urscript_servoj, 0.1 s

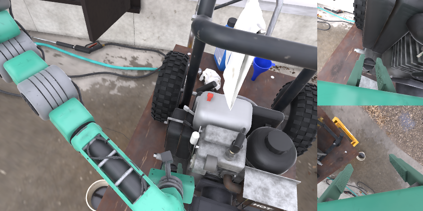R joints -23 1 93 23 111 158 134, 475 -35 922, 0 0 -100, 0 -100 0, 104. L joints -4 23 55 10 80 145 -122, 516 353 778, -36 64 -68, 87 49 1, 29. Torso joints 160. Base. Camera 625 111 1447, -34 46 -82, 76 65 5
servoj([-0.4006, 0.0195, 1.6207, 0.3953, 1.9376, 2.7614, 2.3387]) # right
rq_move(0) # right
servoj([-0.0635, 0.3955, 0.9633, 0.1699, 1.4000, 2.5381, -2.1364]) # left
rq_move(184) # left
set_torso([0.160])
set_base([0.000, 0.000, 0.0000])

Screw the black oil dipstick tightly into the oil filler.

servoj([-0.4004, 0.0164, 1.6217, 0.3952, 1.9375, 2.7624, 2.3380]) # right
servoj([-0.0530, 0.4502, 0.9009, 0.1544, 1.4062, 2.5654, -2.1000]) # left
rq_move(255) # left
set_base([0.000, 0.000, -0.0002])
